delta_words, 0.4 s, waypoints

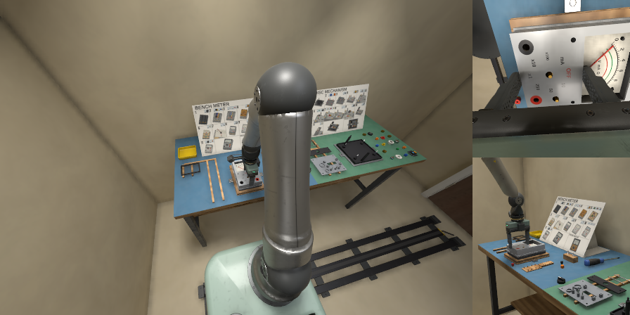R 61 653 457, 0 100 0, -24 0 97, 84. Base. Head -14 48. Camera 727, 0 75 66, 100 0 0

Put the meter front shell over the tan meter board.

R right 1 down 5 away 1 tipaway 0 close 10 B500500500 E502500
